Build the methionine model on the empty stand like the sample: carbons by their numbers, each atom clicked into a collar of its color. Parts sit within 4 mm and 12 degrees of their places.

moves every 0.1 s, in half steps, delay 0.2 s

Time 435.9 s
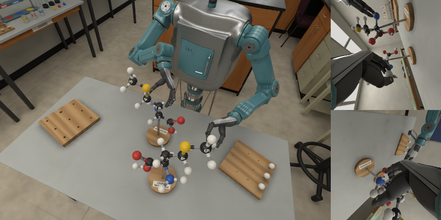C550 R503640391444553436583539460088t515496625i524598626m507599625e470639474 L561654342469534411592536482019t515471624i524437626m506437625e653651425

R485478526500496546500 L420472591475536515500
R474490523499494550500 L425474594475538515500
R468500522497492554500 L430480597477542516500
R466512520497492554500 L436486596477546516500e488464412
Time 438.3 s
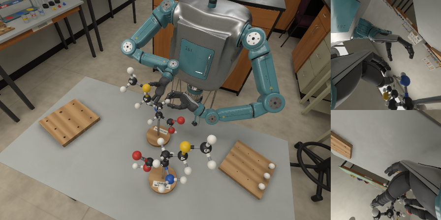C550 R491650405444468424500592462088t515496625i524598626m507599626e459633481 L515645390407481469524530408019t515471624i524437626m506437625e634638387

L492502494
hold
L498500499
hold
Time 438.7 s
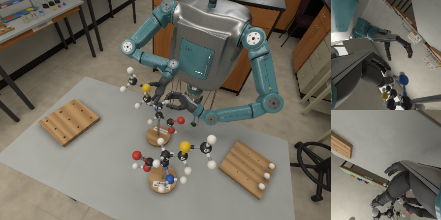C550 R491650405444468424500592462088t515496625i524598626m507599626e459633481 L514646389407480469524530408019t515471624i524437626m506437625e633638387

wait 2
R488500504497498505500 Lt500496499i500502499m500502499
R474498509493496510500 Lt500501500i500501500m500501500
R464498514490496515500 Li500499500m500499500
R461496514490498518500 Lt500501500i500498500m500498500
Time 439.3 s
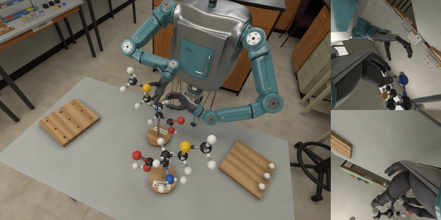C550 R490650406445467424499592461088t515496625i524598626m507599626e458633482 L514646389407480469524530408019t515471624i524437626m506437625e633638387

R459496513492498519500 Lt500502500i500497500m500497500
R459494513491496520500 Lt500503500i500497500m500497500
R459494513491496523500 Lt500506500i500493500m500494500
R462494510490496525500 L502500501t501504500
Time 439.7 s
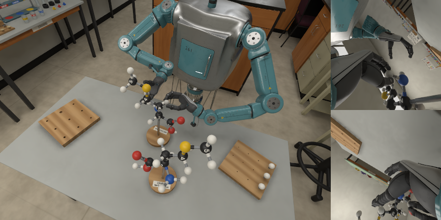C550 R483648408451456425489589455088t515496625i524598626m507599626e453630488 L514646389407480469524530408023t514473624i524435626m506435625e633638387

R468494507491496528500 L512502504
R475496505492498529500 L524506507
R483498503495498528500 L530508509
R490500500495498528500 L532506510503498499500
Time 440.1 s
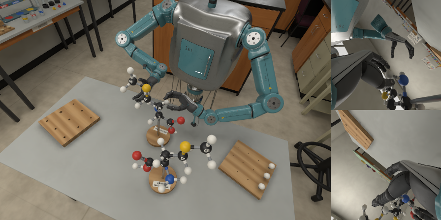C550 R475647411462443427475582449088t515496625i524598626m507599626e450627494 L515646389407481469524530408034t515478624i524429626m506429626e634638387

R498502496495498528500 L528504505508492496500
R506504495495500528500 L526502498515486493500i500501500
R513506492498500528500 L523500484520482492500
R520508489499498529500 L523500470527478489500
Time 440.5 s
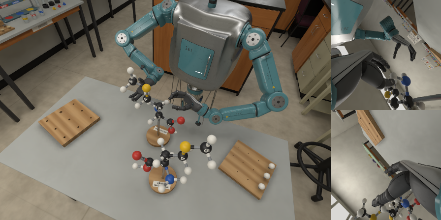C550 R473646411477434429459573445088t515496625i524598626m507599626e449626495 L521647391407483466527532409034t515478624i524428626m506429626e640637389

R525510485499498529500e515510471 L525500449532472488500
R530512484499500529500e518512466 L533502431538466487500
R535514481499500529500 L543508418541462487500e538502536
R542514478501500530500 L554512411542462488500e538502543
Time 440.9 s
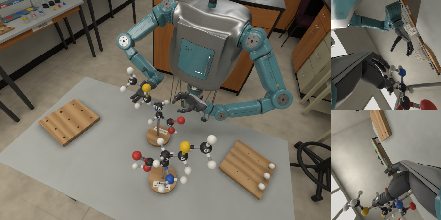C550 R478648409492429430446562444088t515496625i524598626m507599626e452629490 L526648384413497450544545422034t515478624i524429626m506429626e647638394

R544516475502500528500 L567518407542462488500e538508553
R547516474503500527500 L580522409541460490500e535516568
R544514475503500524500 L591526415540458491500
R541512475503500524500 L602526420539458493500
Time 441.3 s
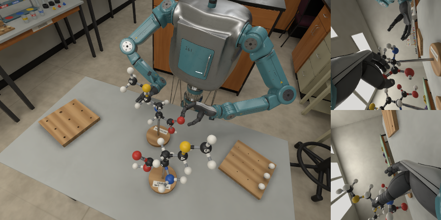C550 R487651404507430429434550444088t515496625i524598626m507599626e457632483 L538651365430523432566559452034t515478624i524429626m506429626e655638403

R538512477502498521500 L612528429536460493500
R535508478504498519500 L620528435535460492500
R532504478503500517500 L626528444533460494500
R526502479503500514500 L631528455531458494500e467540587
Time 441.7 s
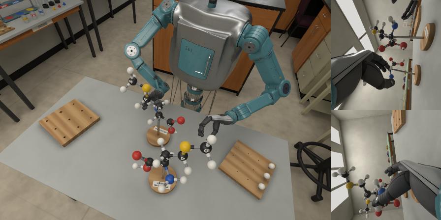C550 R496654399519433428426539445088t515496625i524598626m507599626e463635477 L559657348452547425577562490034t515478624i524429626m506429626e660644420

R523500482504500512500 L633524463529458493500e466532574
R517498483502500511500 L635522470528458495500e470524557
R513494482502500508500 L636518475528456495500e478516543
R509492484 L635518481525456495500e480514532
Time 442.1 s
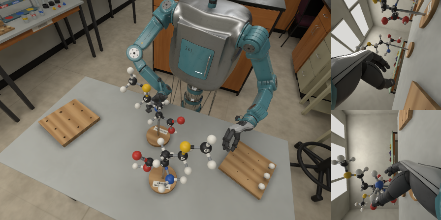C550 R502654395526437427422532445088t515496625i524598626m507599626e466636474 L586663338476565428578557525034t515478624i524429626m506429626e656650437

R505492489 L630514485523454494500
R502496497 L622514489521454495500
L599514491518458495500
L573518490514466497500
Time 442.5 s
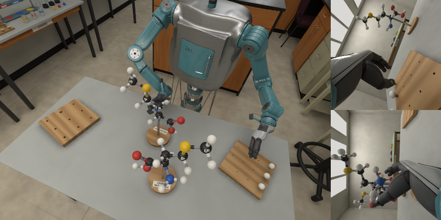C550 R504653391528439426421529446088t515496625i524598626m507599626e467635471 L615667334498578438567547557034t515478624i524429626m506429626e652653444

L545522485509474497500
L526526484507482497500
L510518490
hold
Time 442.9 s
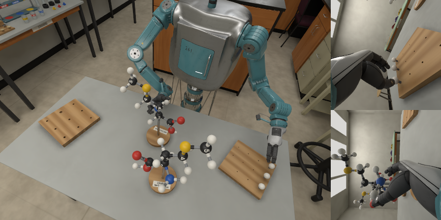C550 R504653391528439426421529446088t515496625i524598626m507599626e467635471 L632670333514584448551539576034t515478624i524429626m506429626e647656444

hold
hold
hold
R504492491499500502500 L503512492
R509482480498500503500 L505522486
